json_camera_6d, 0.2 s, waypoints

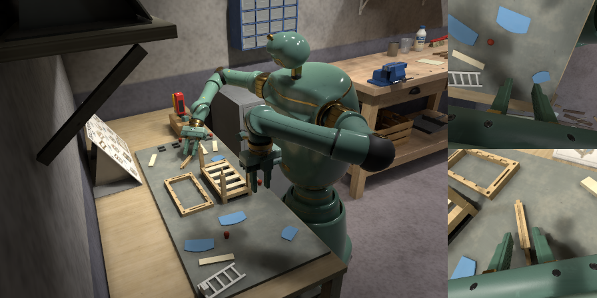R -155 18 1467, -20 95 -24, -93 -11 34, 32. L 108 108 956, 6 88 48, 91 -25 34, 32. Base. Camera 763, -7 -87 -48
{"right": {"position": [-0.155, 0.018, 1.467], "rotation": [-0.300, -0.293, -0.908, -0.932, -0.112, 0.344], "gripper": 0.032}, "left": {"position": [0.108, 0.108, 0.956], "rotation": [-0.412, -0.417, 0.811, 0.909, -0.245, 0.336], "gripper": 0.032}, "base": [0.000, 0.000, 0.000]}

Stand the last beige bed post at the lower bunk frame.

{"right": {"position": [-0.155, 0.029, 1.474], "rotation": [-0.297, -0.294, -0.908, -0.932, -0.115, 0.343], "gripper": 0.032}, "left": {"position": [0.108, 0.109, 0.955], "rotation": [-0.412, -0.417, 0.810, 0.909, -0.246, 0.336], "gripper": 0.032}, "base": [0.000, 0.000, 0.000]}
